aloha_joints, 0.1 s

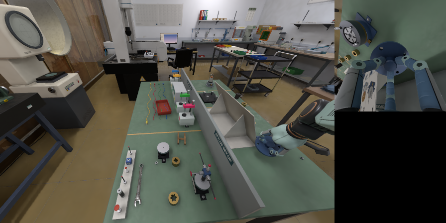R joints 40 -4 116 16 39 -152, 357 -267 145, 32 -19 -93, -19 95 -26, 24, tips 0 -20 145, 17 10 146, -18 11 146. Torso joints 158. Base. Camera 67 207 571, 79 -3 -62, -3 -100 0
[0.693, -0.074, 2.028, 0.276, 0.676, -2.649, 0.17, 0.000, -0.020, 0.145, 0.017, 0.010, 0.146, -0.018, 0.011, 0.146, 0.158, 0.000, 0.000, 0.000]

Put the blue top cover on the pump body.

[0.755, 0.075, 1.843, 0.262, 0.729, -2.799, 0.07, 0.000, 0.003, 0.132, -0.013, -0.007, 0.124, 0.012, -0.008, 0.124, 0.158, 0.000, 0.000, 0.000]
